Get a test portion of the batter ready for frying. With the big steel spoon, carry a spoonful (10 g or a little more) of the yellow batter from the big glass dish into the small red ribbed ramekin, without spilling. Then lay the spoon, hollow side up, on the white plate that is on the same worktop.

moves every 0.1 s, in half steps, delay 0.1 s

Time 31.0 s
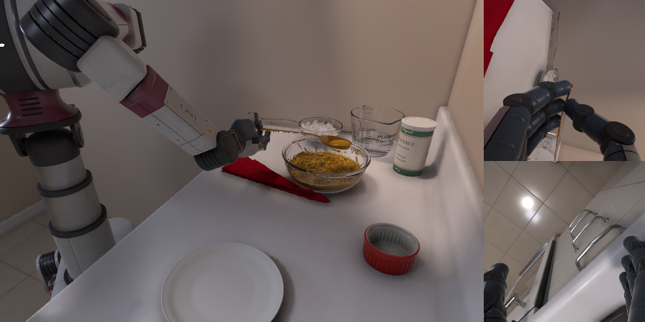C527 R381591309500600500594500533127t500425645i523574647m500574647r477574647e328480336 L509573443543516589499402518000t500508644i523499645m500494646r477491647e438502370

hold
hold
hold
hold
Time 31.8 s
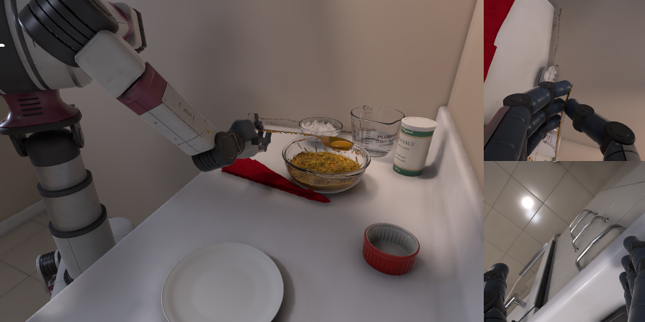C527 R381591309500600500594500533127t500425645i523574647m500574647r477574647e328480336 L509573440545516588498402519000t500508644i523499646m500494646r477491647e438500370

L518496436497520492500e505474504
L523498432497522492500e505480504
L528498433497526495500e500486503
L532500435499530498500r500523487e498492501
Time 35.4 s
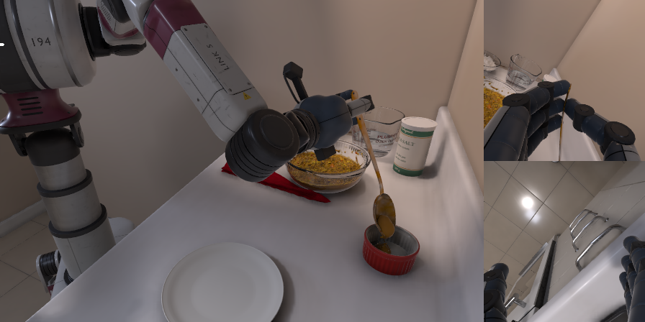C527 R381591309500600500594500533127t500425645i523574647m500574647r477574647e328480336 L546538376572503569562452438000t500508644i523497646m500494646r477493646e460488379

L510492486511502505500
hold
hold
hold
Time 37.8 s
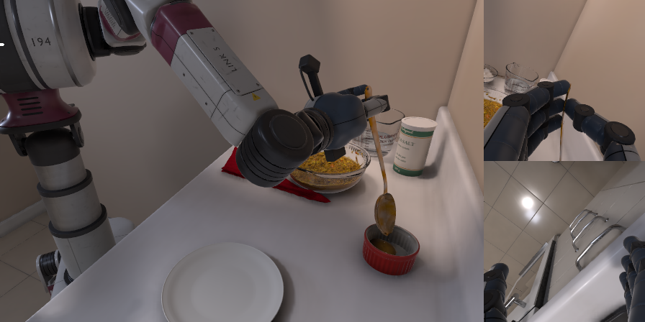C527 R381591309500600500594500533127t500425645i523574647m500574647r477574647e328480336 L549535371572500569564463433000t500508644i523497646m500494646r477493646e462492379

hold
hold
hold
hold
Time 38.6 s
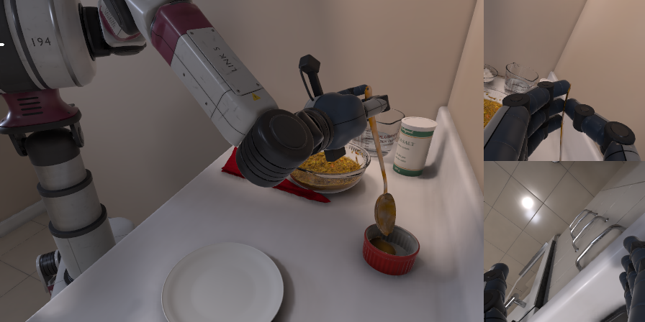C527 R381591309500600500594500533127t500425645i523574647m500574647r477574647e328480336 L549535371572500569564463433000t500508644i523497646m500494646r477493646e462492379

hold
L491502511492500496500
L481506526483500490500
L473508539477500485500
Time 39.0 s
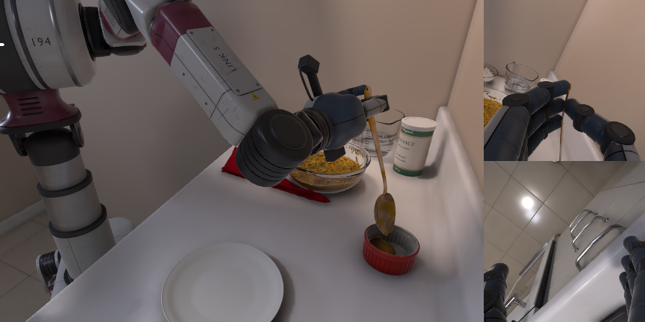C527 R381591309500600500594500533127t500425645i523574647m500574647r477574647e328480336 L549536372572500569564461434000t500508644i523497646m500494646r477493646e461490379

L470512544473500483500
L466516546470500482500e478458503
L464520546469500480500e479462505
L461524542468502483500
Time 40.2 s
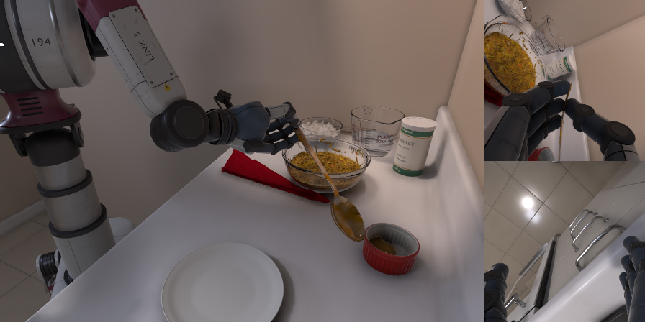C527 R381591309500600500594500533127t500425645i523574647m500574647r477574647e328480336 L520552389582524552543415471000t500508644i523498646m500494646r477493646e438469379

L437548494469510505500e500482510
L437552488470510509500e504486509
L435556485472510513500e495494503
L433562482474508516500e489502498
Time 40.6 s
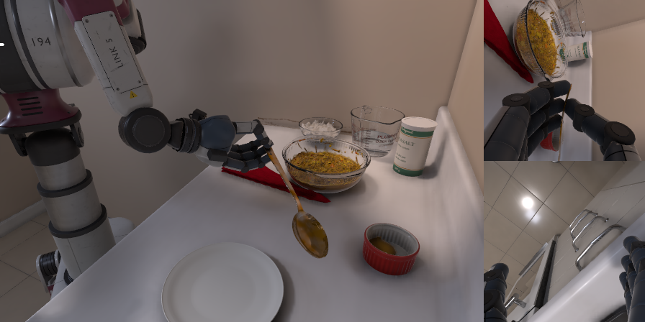C527 R381591309500600500594500533127t500425645i523574647m500574647r477574647e328480336 L506562387584536539544411487000t500508644i523498646m500494646r477493646e436466381

L433566482477508519500e509504499
L434566480475508520500e513508498
L439566480477508519500e501514492
L447562484479506515500
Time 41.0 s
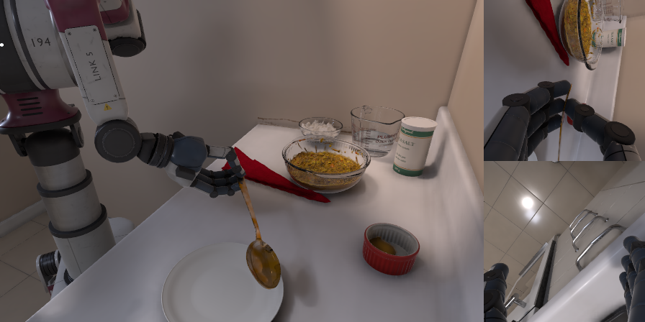C527 R381591309500600500594500533127t500425645i523574647m500574647r477574647e328480336 L492576383581553526555416499000t500508644i523498646m500494646r477493646e436467380

L459556487482504513500
L475550493485502510500e515526490
L492544499489502508500e538526495
L498540501489500505500e533526494
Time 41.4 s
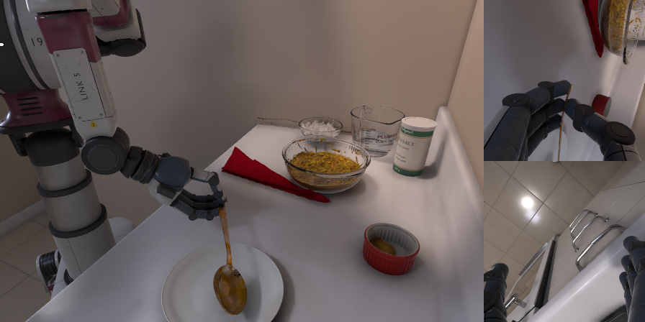C527 R381591309500600500594500533127t500425645i523574647m500574647r477574647e328480336 L483588380576562516562422508000t500508644i523498645m500494646r477493646e435473377

L500538503491500504500
L500530500492500503500
L500524500495500503500
L500514500497500502500
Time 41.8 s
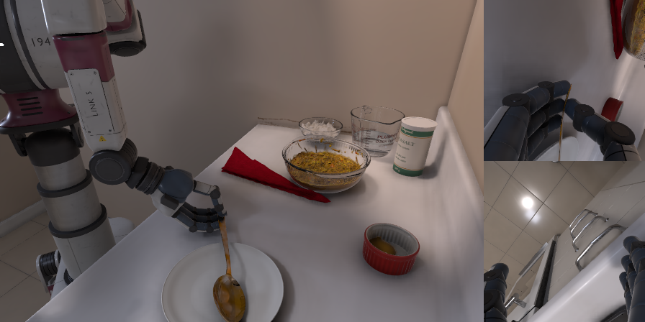C527 R381591309500600500594500533127t500425645i523574647m500574647r477574647e328480336 L483596380574566512565425512000t500508644i523498646m500494646r477493646e440478376

hold
hold
hold
Lt500487494i500509495m500507497r500510495
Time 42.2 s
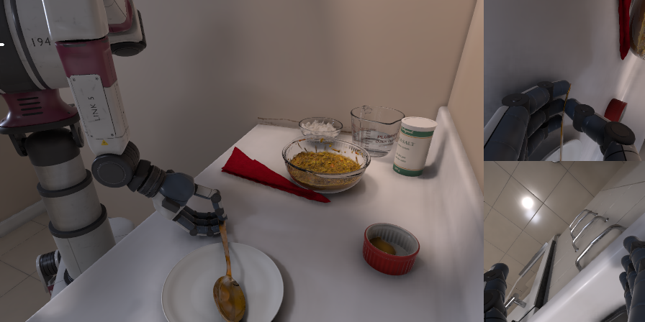C527 R381591309500600500594500533127t500425645i523574647m500574647r477574647e328480336 L483598380574567511565425513000t500508644i523497646m500494646r477494646e440480375

Lt500501500i500501500m500501500r500501500
Lt500501500i500499500m500499500r500499500
Lt500502500i500497500m500497500r500497500
Lt500503500i500496500m500496500r500496500
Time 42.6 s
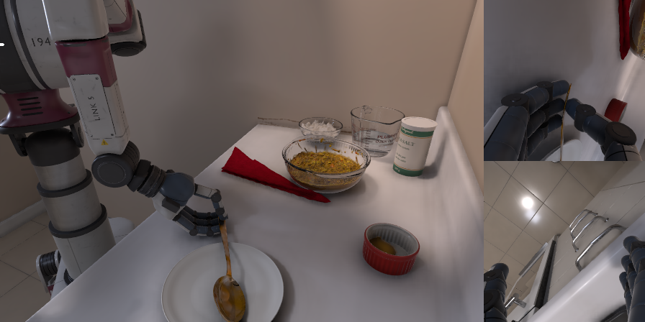C527 R381591309500600500594500533127t500425645i523574647m500574647r477574647e328480336 L483598380574567511565425513000t500510645i523496646m500493646r477492646e440480375

Lt500508500i500488500m500491500r500492500
Lt500514500i500485500m500488500r500487500
Lt500510500r500490500
hold
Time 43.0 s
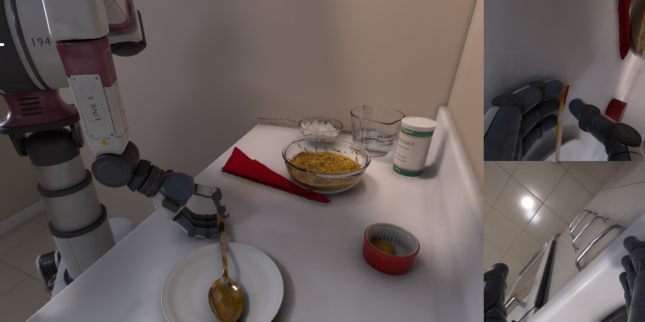C527 R381591309500600500594500533127t500425645i523574647m500574647r477574647e328480336 L483598380574567511565425513009t500514645i523489646m500487646r477487646e440480375

Li500493501m500494501r500494501
L496502501i500493501m500494501r500494501
L490498500i500492501m500493501r500494501
L484492499i500492501r500494501
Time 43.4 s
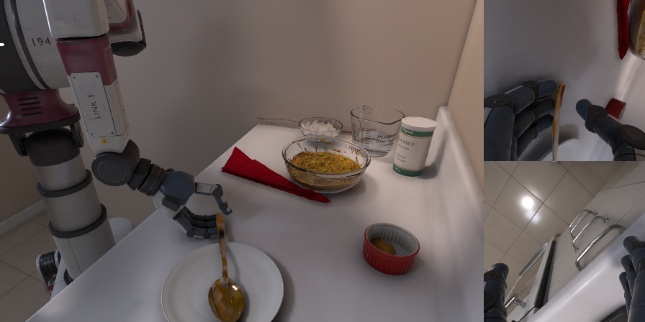C527 R381591309500600500594500533127t500425645i523574647m500574647r477574647e328480336 L483597380574567511565426513023t500523645i523482646m500481646r477480646e440479376

L482484498i500494501m500495501r500496501
L480472497i500497501m500499500r500501500
L478458496i500502500m500502500r500503500
L475444496i500504500m500503500e489448523
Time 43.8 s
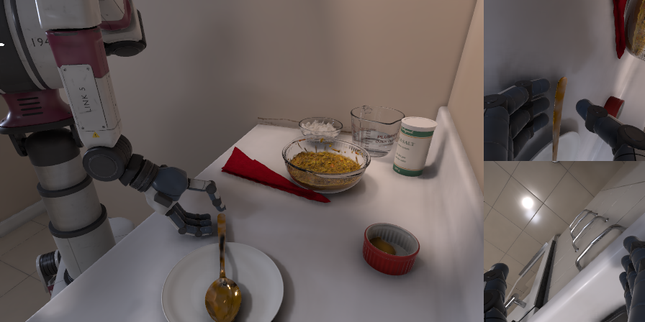C527 R381591309500600500594500533127t500425645i523574647m500574647r477574647e328480336 L480594380574567511565426513029t500523645i523475647m500476647r477475647e438475376

L475430496m500503500e492434533
L475422496r500501500e490428541
L476420497r500501500e488428545
L479426498e493438545
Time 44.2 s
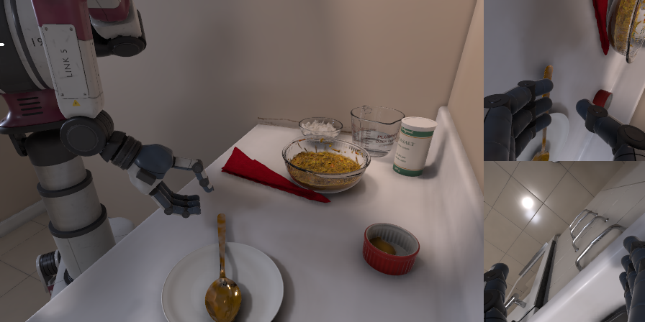C527 R381591309500600500594500533127t500425645i523574647m500574647r477574647e328480336 L474580379574567511566426513026t500523645i523479647m500479647r477478647e435462383

L483440497
L488460496
L494482499
hold
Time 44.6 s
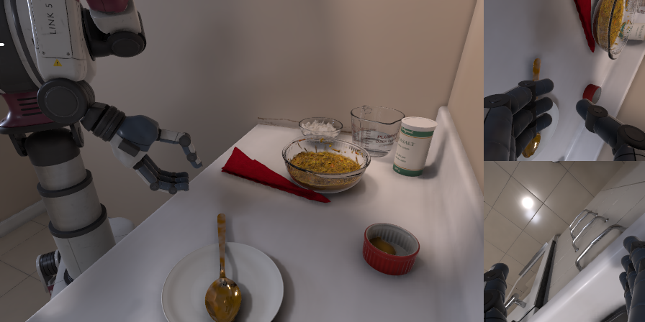C527 R381591309500600500594500533127t500425645i523574647m500574647r477574647e328480336 L470567378574567511566426513026t500523645i523479647m500479647r477479647e434451391

L502500499
hold
hold
hold
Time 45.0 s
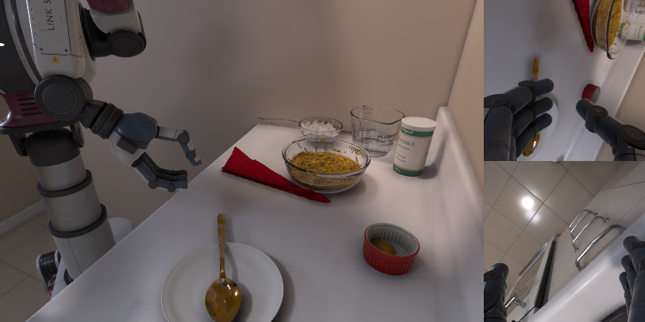C527 R381591309500600500594500533127t500425645i523574647m500574647r477574647e328480336 L470566378574567511565426513026t500523645i523479647m500479647r477479647e434451392

hold
hold
hold
hold
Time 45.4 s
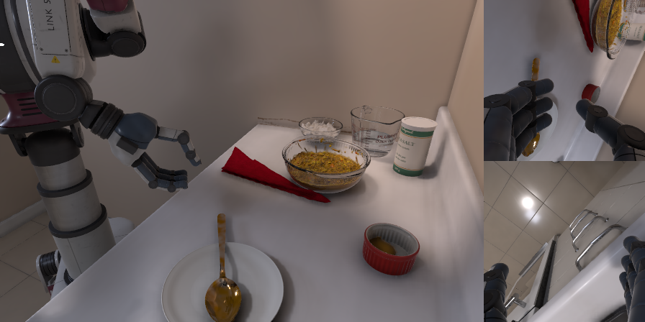C527 R381591309500600500594500533127t500425645i523574647m500574647r477574647e328480336 L470566378574567511565425513026t500523645i523479647m500479647r477479647e434451392

hold
hold
hold
hold
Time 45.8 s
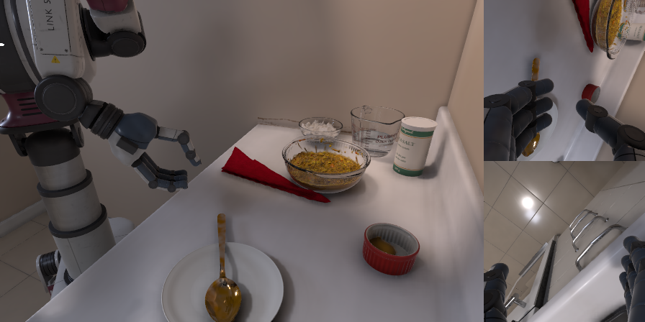C527 R381591309500600500594500533127t500425645i523574647m500574647r477574647e328480336 L470566378574567511565425513026t500523645i523479647m500479647r477479647e434451392

hold
hold
hold
hold
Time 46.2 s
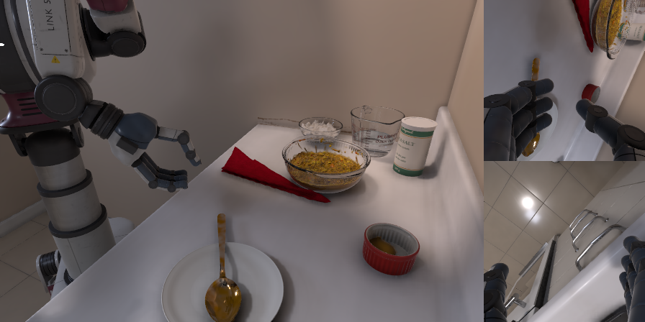C527 R381591309500600500594500533127t500425645i523574647m500574647r477574647e328480336 L470566378574567511565425513026t500523645i523479647m500479647r477479647e434451392

done
